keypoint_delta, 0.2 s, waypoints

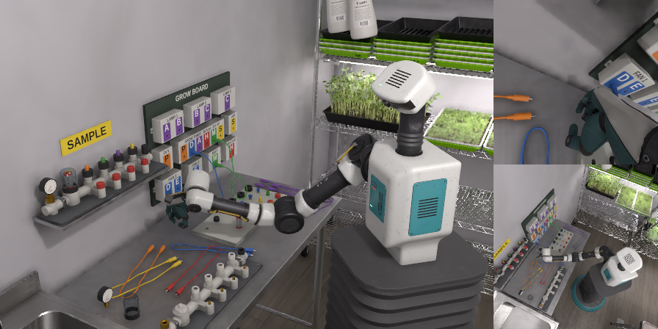R -238 926 1579, 0 100 0, -68 0 74, 13, tips 18 27 106, 18 66 108, 7 44 74, -10 41 66, -21 39 59. Base. Camera 975, 0 40 92, 100 0 0

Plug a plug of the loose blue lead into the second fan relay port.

R500501498497500504503500497t500500500m500500500r500500500l500500500 B500500500
